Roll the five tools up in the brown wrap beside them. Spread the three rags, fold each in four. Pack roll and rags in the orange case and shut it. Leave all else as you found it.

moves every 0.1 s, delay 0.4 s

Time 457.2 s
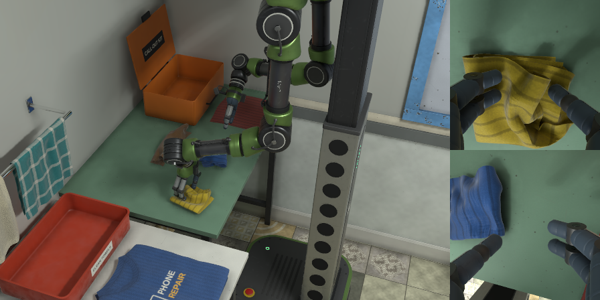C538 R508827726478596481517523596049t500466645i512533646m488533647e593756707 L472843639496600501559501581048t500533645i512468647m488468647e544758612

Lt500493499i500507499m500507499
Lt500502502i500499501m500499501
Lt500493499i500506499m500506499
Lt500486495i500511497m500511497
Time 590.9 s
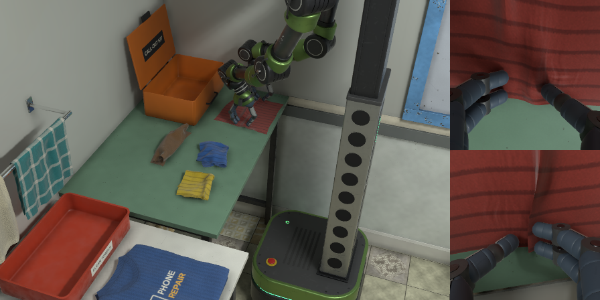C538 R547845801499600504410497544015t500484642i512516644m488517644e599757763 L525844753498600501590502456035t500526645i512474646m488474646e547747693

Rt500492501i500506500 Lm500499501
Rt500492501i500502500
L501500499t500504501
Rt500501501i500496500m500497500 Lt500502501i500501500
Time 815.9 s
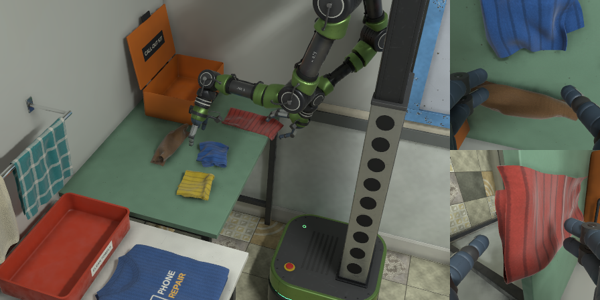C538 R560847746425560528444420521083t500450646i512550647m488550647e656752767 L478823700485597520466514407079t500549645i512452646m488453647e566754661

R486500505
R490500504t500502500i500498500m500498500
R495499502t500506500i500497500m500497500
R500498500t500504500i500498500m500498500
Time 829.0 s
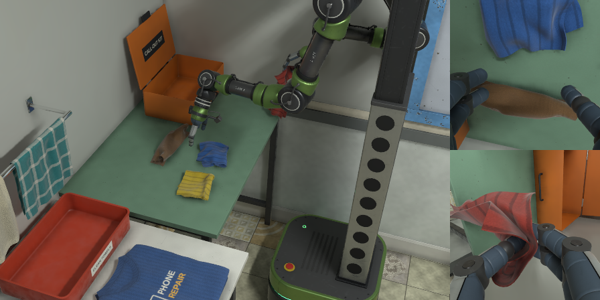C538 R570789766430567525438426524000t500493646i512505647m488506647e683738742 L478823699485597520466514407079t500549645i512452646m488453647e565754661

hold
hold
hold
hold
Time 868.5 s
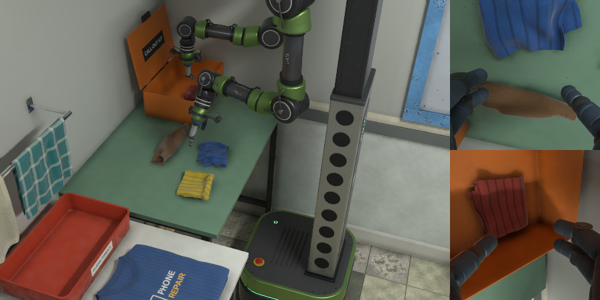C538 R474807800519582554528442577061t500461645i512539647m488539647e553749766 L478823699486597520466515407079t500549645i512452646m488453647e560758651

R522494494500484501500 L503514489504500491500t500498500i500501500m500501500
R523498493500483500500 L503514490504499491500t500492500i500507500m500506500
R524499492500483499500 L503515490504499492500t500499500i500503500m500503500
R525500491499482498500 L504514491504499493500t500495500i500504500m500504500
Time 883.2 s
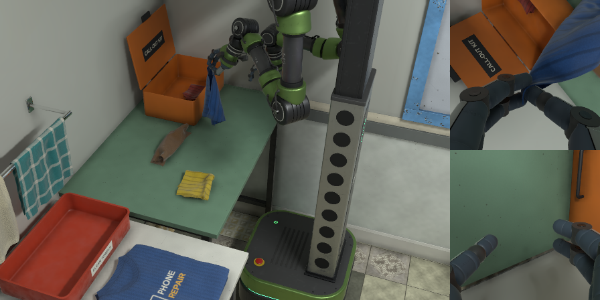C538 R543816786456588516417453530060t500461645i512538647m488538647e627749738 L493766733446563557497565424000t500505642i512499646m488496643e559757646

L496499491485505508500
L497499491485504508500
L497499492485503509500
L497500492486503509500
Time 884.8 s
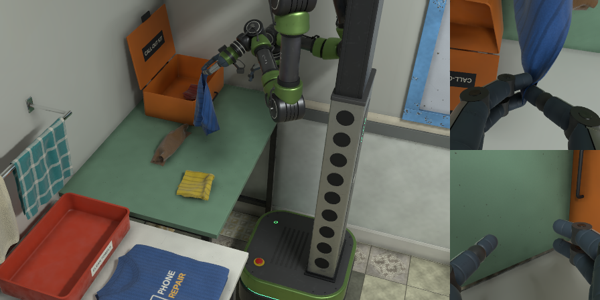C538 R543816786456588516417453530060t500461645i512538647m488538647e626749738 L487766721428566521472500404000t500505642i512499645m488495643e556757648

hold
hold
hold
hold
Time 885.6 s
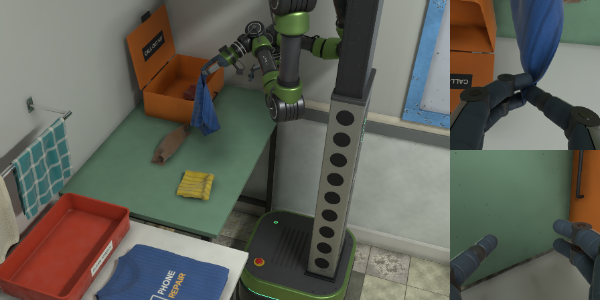C538 R543816786456588516417453530060t500461645i512538647m488538647e627749738 L487766720425564518472494404000t500505642i512499645m488495643e556757648

hold
hold
hold
hold
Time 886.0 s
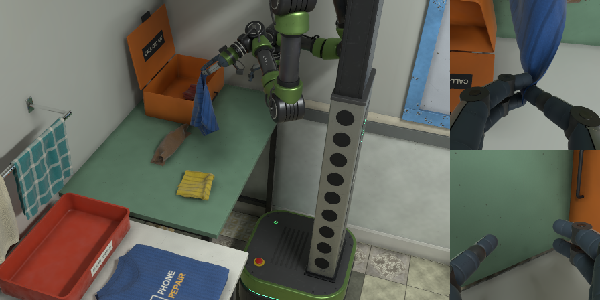C538 R543816786456588516417453530060t500461645i512538647m488538647e626749738 L487766720425564518472494404000t500505642i512499645m488495643e556757648

hold
hold
hold
hold
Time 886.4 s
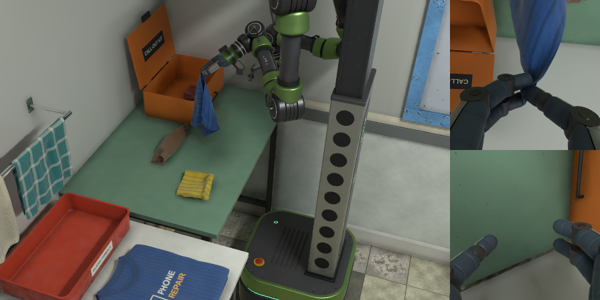C538 R543816786456588516417453530060t500461645i512538647m488538647e626749738 L487766720425564518472494404000t500505642i512499645m488495643e556757648

hold
hold
hold
hold
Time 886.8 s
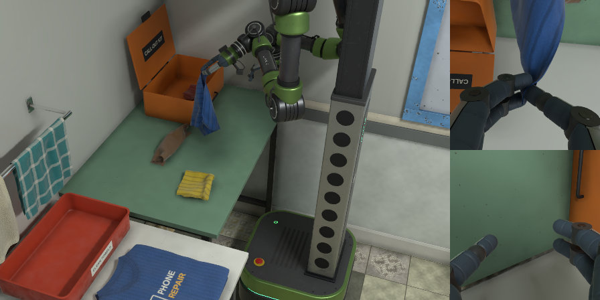C538 R543816786456588516417453530060t500461645i512538647m488538647e627749738 L487766720425564518472494404000t500505642i512499645m488495643e556757648

hold
hold
hold
hold
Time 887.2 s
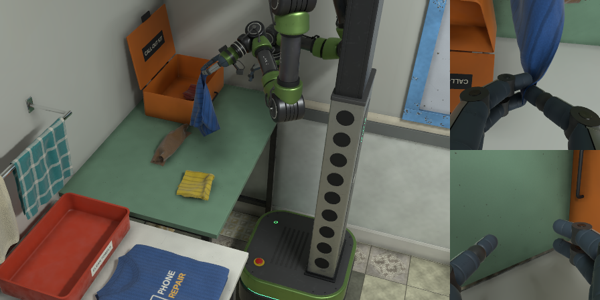C538 R543816786456588516417453530060t500461645i512538647m488538647e626749738 L487766720425564518472494404000t500505642i512499645m488495643e556757648

hold
hold
hold
L502500501504501498500
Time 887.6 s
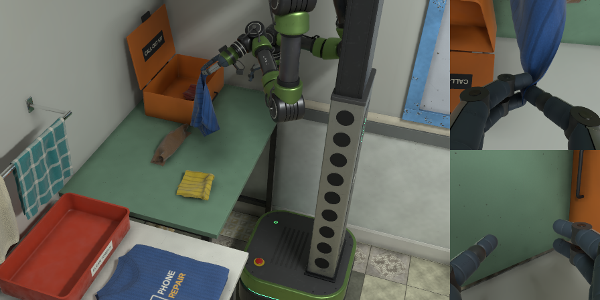C538 R543816786456588516417453530060t500461645i512538647m488538647e626749738 L487766720425564518472494404000t500505642i512499645m488495643e556757648

L502500502508502495500
L503500503511502494500
L503500504512502493500
L503500505512501493500
L504500505513501492500
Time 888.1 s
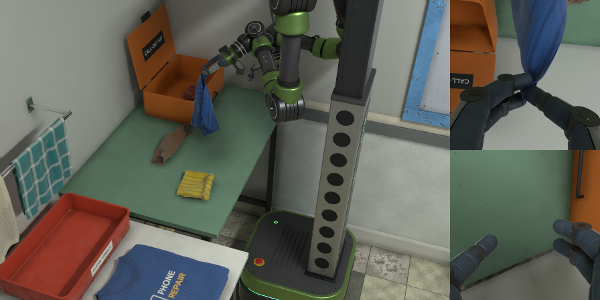C538 R543816786456588516417453530060t500461645i512538647m488538647e627749738 L487766721427565520471497404000t500505642i512499645m488495643e556757648

L504500505514500492500
L505500505515499492500
L505500506515499492500
L505500506515498492500
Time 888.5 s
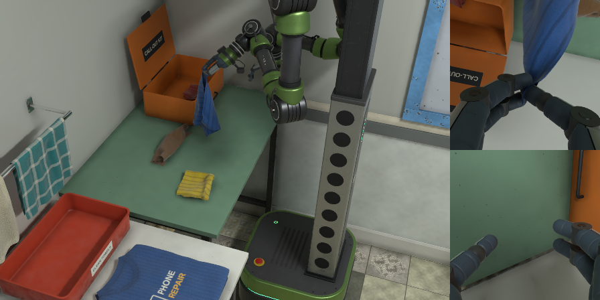C538 R543816786456588516417453530060t500461645i512538647m488538647e626749738 L488766722433567531470513406000t500505642i512499645m488495643e557757646

L506500507515497492500
L507501507515495492500
L508501507515494492500
L508501507515492492500
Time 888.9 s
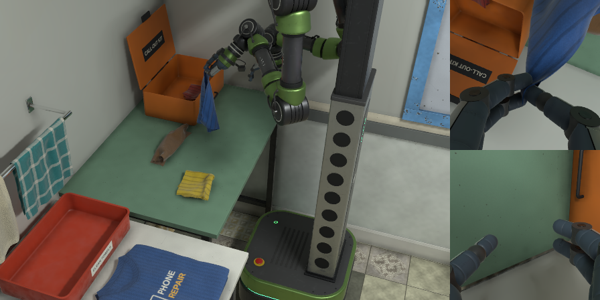C538 R543816786456588516417453530060t500461645i512538647m488538647e626749738 L490767725440567544474535410000t500505642i512499645m488496643e559757643

L508501508515491493500
L509501508515491493500
L510501508515491493500
L509501508515490493500
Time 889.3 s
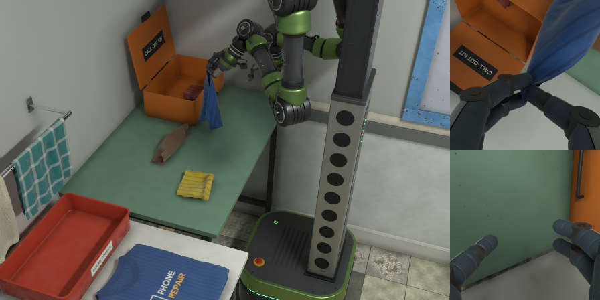C538 R543816786456588516417453530060t500461645i512538647m488538647e626749738 L492767728443564551483551416000t500505642i512499645m488496643e560757642

L509501508514490493500
L509501508513490493500
L509501508513490493500
L509501508512489494500
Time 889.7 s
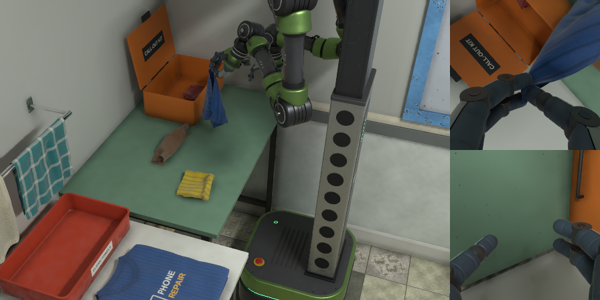C538 R543816786456588516417453530060t500461645i512538647m488538647e626749738 L495767731442559556497567426000t500505642i512499645m488496643e560756641

L509501508511489494500
L508500508511488495500
L508500508510488495500m500507497
L508501508509488495500
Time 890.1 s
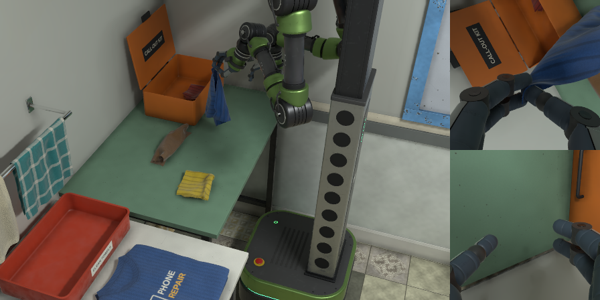C538 R543816786456588516417453530060t500461645i512538647m488538647e626749738 L498768734440555557512578438000t500505642i512499646m488496643e561756639

L508501508508488496500
L508501508507488496500
L508500508506488496500
L507500508506488496500
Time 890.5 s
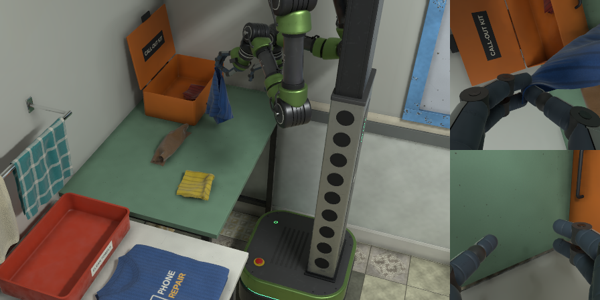C538 R543816786456588516417453530060t500461645i512538647m488538647e626749738 L501768737435552555526584451000t500505642i512499646m488497643e560756639

L507500508505488497500
L507501507504489497500
L507500507503489497500
L506500506502489497500
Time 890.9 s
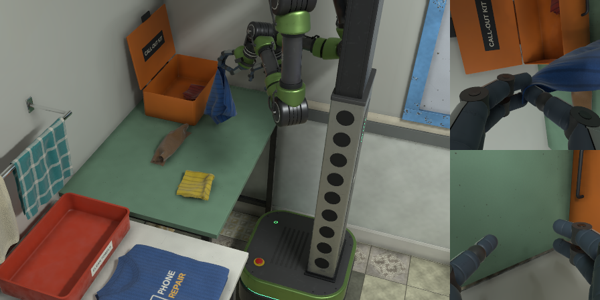C538 R543816786456588516417453530060t500461645i512538647m488538647e626749738 L503768739429551549536586463000t500505642i512498646m488497643e558757641

L506500506501490497500
L506500506501490497500
L506500505500491498500
L505500504500492498500
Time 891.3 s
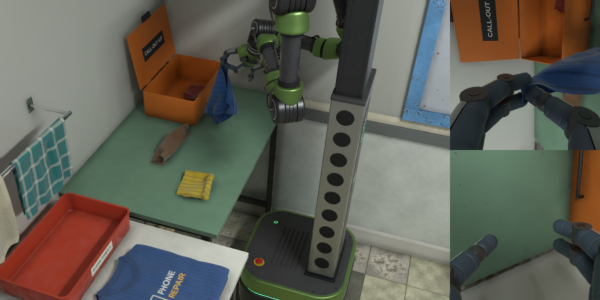C538 R543816786456588516417453530060t500461645i512538647m488538647e627749738 L506769742425552541544586473000t500505642i512498646m488497643e556757645

L503499502500494499500
hold
hold
hold
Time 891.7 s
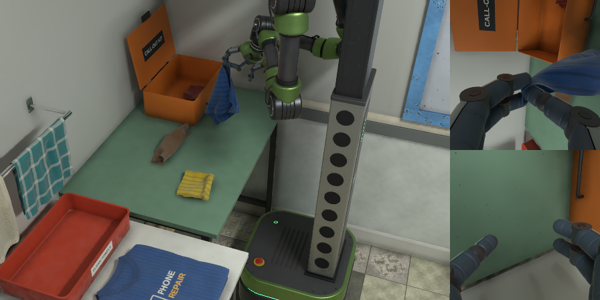C538 R543816786456588516417453530060t500461645i512538647m488538647e627749738 L508769744422554532550584479000t500505642i512498646m488497643e555758651

hold
hold
L500500500
L501500500
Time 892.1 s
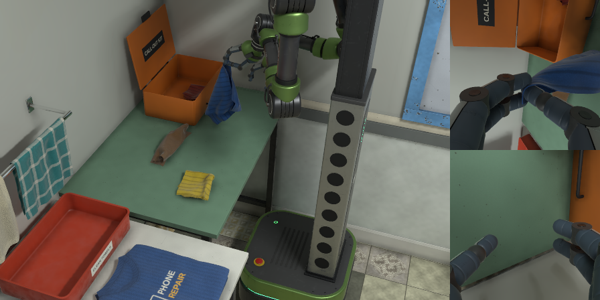C538 R543816786456588516417453530060t500461645i512538647m488538647e627749738 L508769744421554529551584481000t500505642i512498646m488497643e554758653

L502500501501498502500
L503500502502496503500
L503500503502494504500
L504500504503493504500
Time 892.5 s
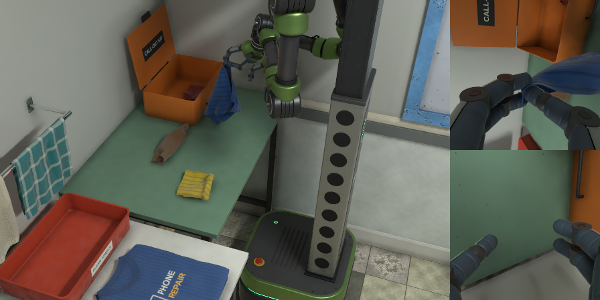C538 R543816786456588516417453530060t500461645i512538647m488538647e626749738 L508769744421554529551584481000t500505642i512498646m488497643e554758653

L504500504503492504500
L504500504504492504500
L504500504505492503500
L504500503506493502500
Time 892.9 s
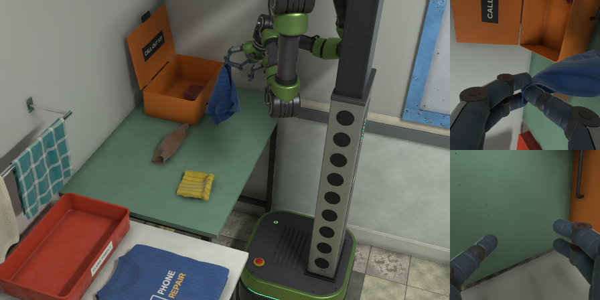C538 R543816786456588516417453530060t500461645i512538647m488538647e626749738 L509769745418551526549586485000t500505642i512498646m488497643e554758654

L504500503506492501500
L503500503506492501500
L503500504507492500500
L504500504508493499500
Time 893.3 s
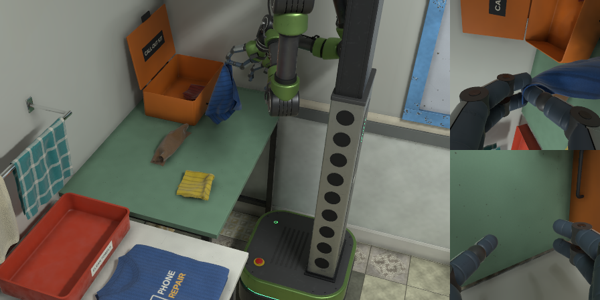C538 R543816786456588516417453530060t500461645i512538647m488538647e626749738 L510769747414546520546589495000t500505642i512498646m488497643e554758656

L504499504508493498500
L504499504509493497500
L504499504509493496500
L504500503510493495500
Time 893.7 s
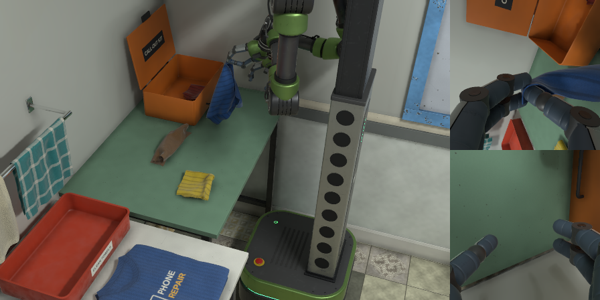C538 R543816786456588516417453530060t500461645i512538647m488538647e626749738 L511769748412544515545589506000t500505642i512498646m488497643e554758657

L503499503510493494500
L503499503511494493500
L503499503511494492500
L503499503511495491500
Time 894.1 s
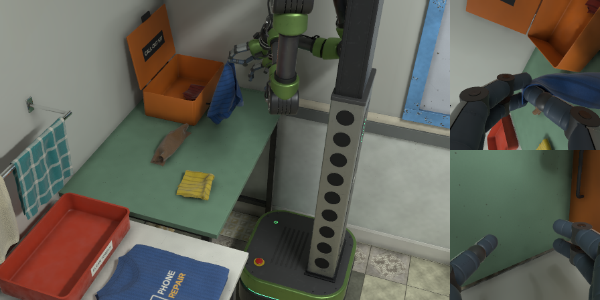C538 R543816786456588516417453530060t500461645i512538647m488538647e626749738 L512769750412546512548586520000t500505642i512498646m488497643e554758658

L503499503512495490500
L503499502512496489500
L503498502512496488500
L503498502512497487500
